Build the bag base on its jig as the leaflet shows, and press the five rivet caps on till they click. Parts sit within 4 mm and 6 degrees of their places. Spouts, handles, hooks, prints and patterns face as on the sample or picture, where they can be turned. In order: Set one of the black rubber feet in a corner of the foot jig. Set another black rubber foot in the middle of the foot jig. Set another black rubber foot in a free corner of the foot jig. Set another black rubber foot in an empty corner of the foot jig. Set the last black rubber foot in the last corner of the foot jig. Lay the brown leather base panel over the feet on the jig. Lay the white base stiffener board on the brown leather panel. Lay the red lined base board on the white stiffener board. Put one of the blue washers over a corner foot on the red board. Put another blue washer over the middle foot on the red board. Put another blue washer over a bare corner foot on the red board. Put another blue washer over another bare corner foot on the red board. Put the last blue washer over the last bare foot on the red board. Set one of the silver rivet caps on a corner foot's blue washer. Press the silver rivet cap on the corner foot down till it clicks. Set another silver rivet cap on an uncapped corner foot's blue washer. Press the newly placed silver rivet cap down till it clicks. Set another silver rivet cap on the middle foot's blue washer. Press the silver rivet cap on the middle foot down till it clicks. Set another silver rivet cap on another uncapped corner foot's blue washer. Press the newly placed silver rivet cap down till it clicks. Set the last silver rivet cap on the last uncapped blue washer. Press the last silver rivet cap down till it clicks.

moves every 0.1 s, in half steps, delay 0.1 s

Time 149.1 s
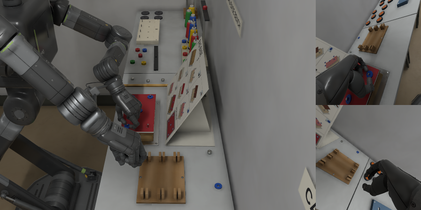C535 R472663423500600500600500496019t515530625i524564626m506563625r490540566l478539559e397556427 L465697502501600500424501565009t517470607i518437608m507455563r490457556l478458551e451655598

Rt501467500i495533499m499483462
Rt500468496i495529495m501492462
Ri494516496m501497477
hold
Rt500497499m500499495
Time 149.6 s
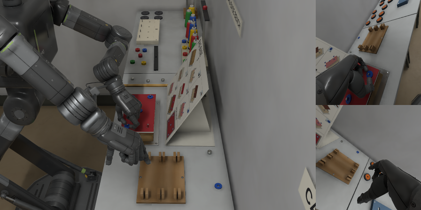C535 R472663423500600500600500496068t515491624i518602625m506544580r490540566l478539559e397556427 L465697502500600500424501565009t517470607i518437608m507455563r490457556l478459551e451655598

hold
hold
hold
R505498505500500498500
R515498513499498494500
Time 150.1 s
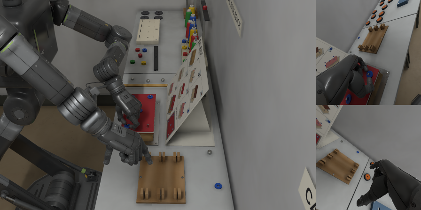C535 R472663423501600500600499496072t515488623i515606624m506543575r490540566l478539559e397556427 L465697502500600500424501565009t517470607i518437608m507455563r490457556l478459551e451655598

R527500521500496490500
R537498527498496484500
R545496529498496480500e488546457
R550490532497498476500e484560448
R551486528497502476500e481570443
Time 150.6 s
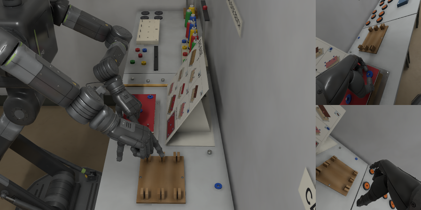C535 R482663429515599499599485499072t515488623i515606624m506543575r490540566l478539559e395565419 L465697502500600500424501565009t517470607i518437608m507455563r490457556l478459551e451655598

R548478522495506479500e479578443
R538474516494510483500e475590444
R526472506495512487500e467598446
R511472495494512493500e462604451
R495474485496512501500e460608460
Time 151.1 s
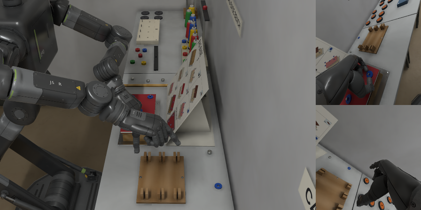C535 R491657431527596493596473493072t515488623i515606624m506543575r490540566l478539559e391582408 L465697502500600500424501565009t517470607i518437608m507455563r490457556l478459551e451655598

R477476479498512509500e458610468
R462482476501508514500e456608477
R449486472502504518500e451602484
R439492473504500520500e454600494
R433494476504496520500e455592500
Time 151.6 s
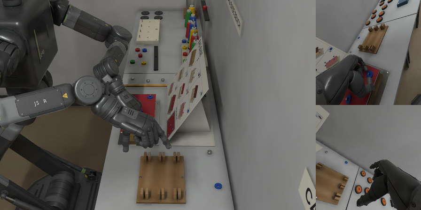C535 R483653425517598492597482486072t515488623i515606624m506543575r490540566l478539559e380608401 L465697502500600500424501565009t517470607i518437608m507455563r490457556l478459551e451655598

R432496478506492519500e456580506
R434498482506490517500e461566509
R440498487505488515500e470554511
R449500491505488511500e472544510
R462500494504492507500e477532509 L500502502
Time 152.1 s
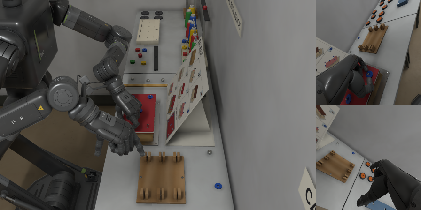C535 R464653420502600499600498494072t515488623i515606624m506543575r490540566l478539559e368631403 L464697502500600500424501565009t517470607i518437608m507455563r490457556l478459551e451655598

R477500497503494505500e489522507
R490498500e497508503
R498498500
hold
hold
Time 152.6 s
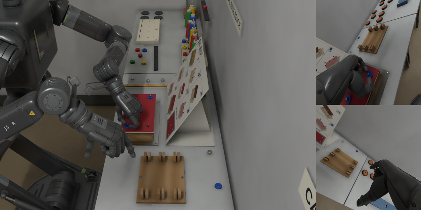C535 R461653419500600500600500496072t515488623i515606624m506543575r490540566l478539559e366633404 L464697502500600500424501566009t517470607i518437608m507455563r490457556l478459551e451655598

hold
hold
hold
R502498502
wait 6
Re500510502
R500500502e510524506
Re514536509
Re517538511
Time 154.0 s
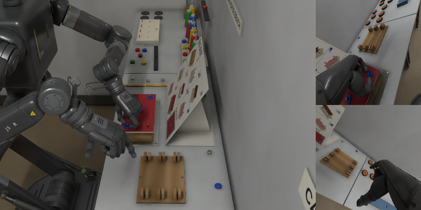C535 R461653419500600500600500496072t515488623i515606624m506543575r490540566l478539559e367635404 L464697502500600500424501566009t517470607i518437608m507455563r490457556l478459551e451655598

Re519538512
Re521542514
Re522544516
R503496503t500510502i499490502e526536515 Lt501496498i501504498
R505490503t500515501i499484501e518514506 L500504502t500499500i500501500
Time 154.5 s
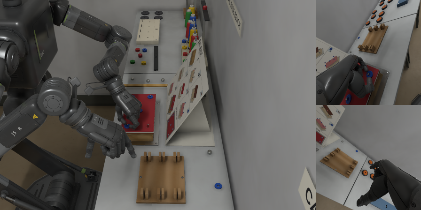C535 R461653419500600500600500496071t515488623i515605624m506543575r490540566l478539559e372645407 L465697502500600500424500565009t517470607i518437608m507455563r490457556l478459551e451655598

R511490506t500515499i500484497e512494497 Lt500501500i500499500
R526500508498502500500t500511493i500488490e512482491 L498502502t500502500i500498500
R544516513500504500500t500511486i501489483e518476490 L499496504t500503501i500497500
R559534518500510498500t501510485i501490487 L500486508t500503500i500497500
R568544522500518498500t501510489i502490493 L503474522500498500500t499506501i499494500m500501503r500501502l500501502
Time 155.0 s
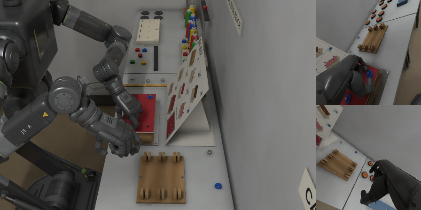C535 R468655421500600500600500494035t515511614i515579611m506543575r490540566l478539559e377644407 L464697502500600500424500565013t517473607i518434607m507455563r490457556l478459551e451655598

R573550523497524497500t501505495i501497499e549494501 L507466550500496500500t499505500m500501506r500503504l500501503
R575552522497528497500t500503498i500496500e563528517 L512462579500492500500i499496500r500502506l501503504
R577554526499530494500t500504499i500499499 L513460606500486500500t500501499m500500506r500501503l501501505
R578554528499532494500t500503499i500497499m500500499r500500499 L514462618500480502500m499500506r500500502e487476599
R577556526497534495500t501500500i500499500r499500500 L515462624500476500500r500500502l500499503e480472603
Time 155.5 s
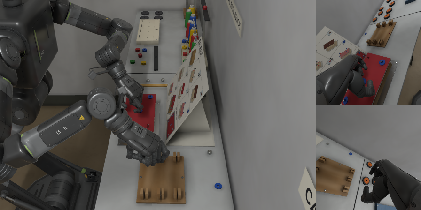C535 R487668426502600499596498472023t516520606i517572607m506543575r490540566l478539559e390645409 L467689519501600500420500560021t516478607i517429607m507456570r490460562l479461556e451651611

R575554524497534495500t500499500i500499500r499500500 L515462622500474500500l500500502e473472598
R575556524497536495500t500503500i501496499m500500498r500500499l501500499 L515462622500472500500m500500501r500500502e466472596
R575554524497536495500t500503500i500501500m500501500r501500500l501500500 L515462624500470502500r500500502e461468593
R573554525497536495500i500498500 L513464624500468502500r500500502l501500501e454466590
R575554524497534495500i499502501m500500501r500500501 L513462624500468502500e448462587
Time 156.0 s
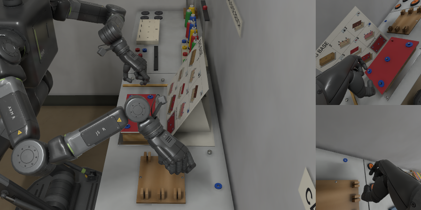C535 R506682431504600496583494445020t517522606i517570607m506544573r490540565l479539559e409658423 L471680550500600499408500538021t517478606i517428607m506456574r490460565l478461559e443644637

R575556524497532497500 L513462624502470500500r500500501e441458585
R575556524497530497500 L515462624502470500500e434456580
R573556525497528497500 L515464622500472500500e427454576
R571552523497524497500 L515462622500476500500
R566550522499518496500 L512464620500480500500
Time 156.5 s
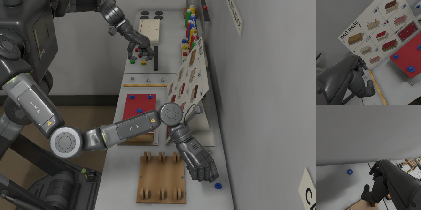C535 R526697437505600492566491425020t517523606i517571608m506544574r490540566l479539559e428662442 L475671582500600499401500513021t517478606i517428607m506456574r490460566l479461560e427634658

R557544518499510496500 L513464612500484500500
R544534515500504498500 L510470592
R531524510 L507476568
R518514506 L503484540502500500500
R507508503 L500492520
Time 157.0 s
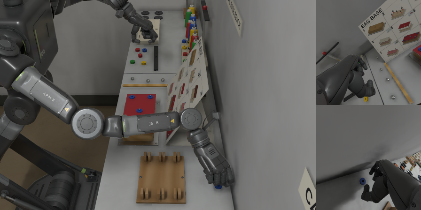C535 R538706440505599491561490421020t517523606i517571608m506544574r490540566l479539559e440657456 L479664606500600499400500504021t517478606i517428607m506456574r490460566l479461560e409623671

R502502500
hold
hold
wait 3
R495500497 L497498495
hold
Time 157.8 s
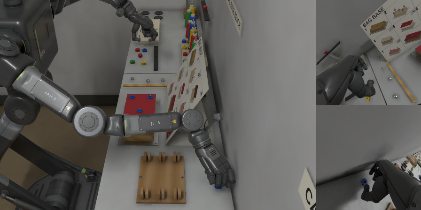C535 R539706441506599491561490421020t517523606i517571608m506544574r490540566l479539559e441656458 L479663607500600500400500504021t517478606i517428607m506456574r490460566l479461560e406622672

hold
hold
R500510498
R500522498
R500528498
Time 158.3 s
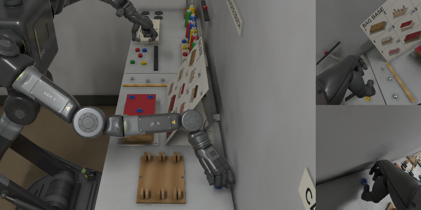C535 R539707440506599491561490421020t517523606i517571608m506544574r490540566l479539559e441656458 L479663607500600500400500504021t517478606i517428607m506456574r490460566l479461560e407622671

R498524498
R498514498
hold
Rt500499501
hold
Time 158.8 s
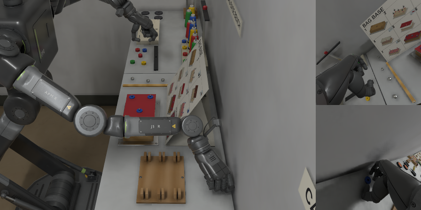C535 R539712440506599492561490421019t516523606i517571608m506544574r490540566l479539559e442656460 L478663607500600500400500504021t517478606i517428607m506456574r490460566l479461560e407622671

hold
Rt501504501i501495500
hold
Ri501495500
Rt501502500i501495500
Rt501502500i501495500
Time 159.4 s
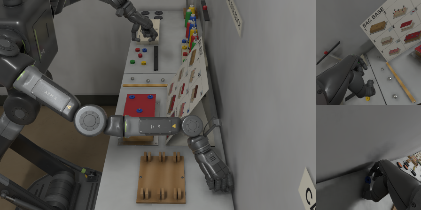C535 R539712440506599492561490421014t517526606i518566608m506543574r490540566l479539559e442656460 L478663607500600500400500504021t517478606i517428607m506456574r490460566l479461560e407622671

Ri500495500
Rt501503501i500495500
Rt500499500i500499499
Rt500502500i500497498m500500499r500500499
Rt500504498i501495496m500500497r500500497l500500497
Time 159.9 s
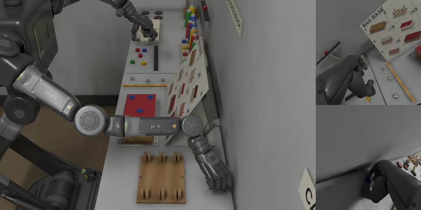C535 R539712440506599492561490421010t517528606i518562608m506543574r490540566l479539559e442656460 L478663607500600500400500504021t517478606i517428607m506456574r490460566l479461560e407622671

Rt500505499i501493497
Rm500500497r500500497
R493498497m500500497r500500497l501500498
R489488498t500504498m500500497r500500497l501501498
R470476505
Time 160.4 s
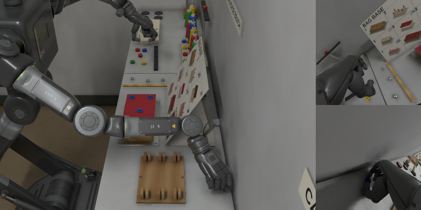C535 R538711440506599492561490421009t517529607i518563608m506543569r490540561l479540555e441657459 L479663607500600500400500504021t517478606i517428607m506456574r490460566l479461560e407622671

R443466513m500500497r500500497l500500498
R412464520500496500500
R389464527500492500500m501500497r500501497l500500498e413550431
R379464537500490500500e412540436
R383464553500490502500m500501498l500501498e424532453
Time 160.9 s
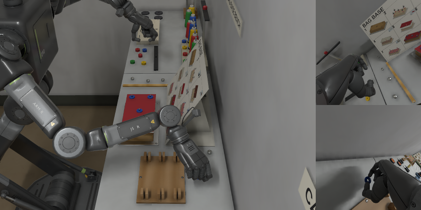C535 R520704445507599491563489423009t517529607i518563608m507543565r490540558l479540553e427667448 L478663607500600500400500504021t517478606i517428607m506456574r490460566l479461560e407622671

R397462570502490502500e443526476
R411460589502490502500m500501499r499501499l500501499e466522495
R427460602500488502500
R439460612500488502500
R446460617500490502500r500502499
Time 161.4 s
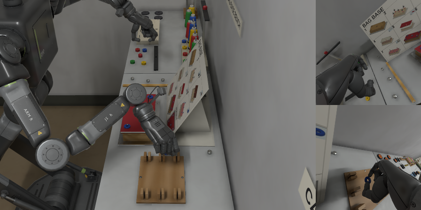C535 R497694466508599492570489430010t517529607i518563608m507545563r490542556l478541551e414674442 L478663607500600500400500504021t517478606i517428607m506456574r490460566l479461560e407622671

R448458618500490502500
R459462610500490500500e514532589
R467474583e485554624
R472486559e469554626
R474490547500500502500e469538609
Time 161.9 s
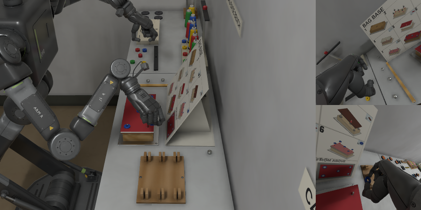C535 R486686491508599493575489435010t518529607i518563608m507545563r490543556l478541551e416682462 L478663607500600500400500504021t517478606i517428607m506456574r490460566l479461560e407622671

R480498539e476522577
R484512530
R491518516
R497512507
hold
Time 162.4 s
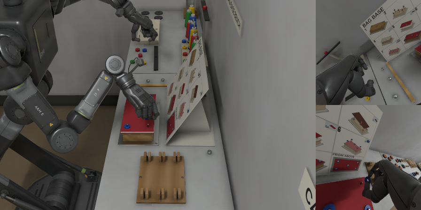C535 R482688500508599493575489435010t518529607i518563608m507545563r490543556l478541551e410688479 L478663607500600500400500504021t517478606i517428607m506456574r490460566l479461560e407622671

hold
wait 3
Rt499504497m500500499
hold
hold
R501512496
